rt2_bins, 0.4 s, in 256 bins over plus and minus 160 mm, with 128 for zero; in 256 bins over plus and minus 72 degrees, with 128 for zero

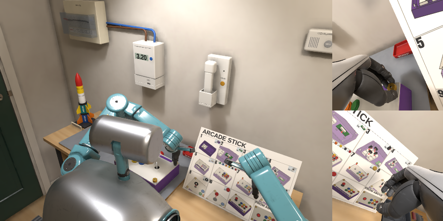R 443 -344 203, 1 0 -100, 96 -26 0, 25, tips 15 27 124, 24 67 126, 6 67 125. L 512 64 94, 0 0 -100, -81 -59 0, 13, tips 15 -32 124, 24 -60 125, 6 -60 124. Base. Camera -229 -458 842, 70 54 -46, 61 -79 -1

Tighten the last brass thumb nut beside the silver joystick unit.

0 128 128 128 128 128 128 190 128 128 128 128 128 128 128 128 128 128 128 128 128 128 50 255 127 129 128 128 128 128 128 128 128 128 128 128
